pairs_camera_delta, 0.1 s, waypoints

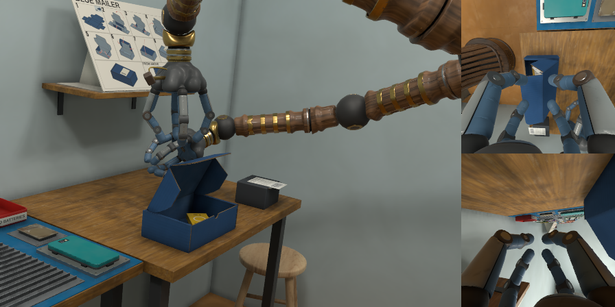R -227 34 1468, -73 43 -54, 30 -50 -81, 30, tips 0 -25 179, 24 0 179, 0 25 179, -25 0 179. L -126 -44 1209, -2 98 20, -97 3 -23, 64, tips 0 42 179, 42 0 179, 0 -42 179, -42 0 179. Base. Camera 1309, 11 -97 -21

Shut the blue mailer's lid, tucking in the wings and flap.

R: position x=-45 y=+15 z=-26 rotation rx=-2.0 ry=+1.1 rz=+0.3 grip=+1 thumb thumb_x=+0 thumb_y=+0 thumb_z=+0 index index_x=+1 index_y=+0 index_z=+0 middle middle_x=+0 middle_y=+0 middle_z=+0 ring ring_x=+0 ring_y=+0 ring_z=+0 | L: position x=+35 y=+6 z=+66 rotation rx=-0.6 ry=-0.1 rz=+0.0 thumb thumb_x=+0 thumb_y=-1 thumb_z=+0 index index_x=+0 index_y=+0 index_z=+0 middle middle_x=-1 middle_y=+0 middle_z=+0 ring ring_x=-1 ring_y=-1 ring_z=-1 | base forward=+0 left=+0 turn_left=+0.0
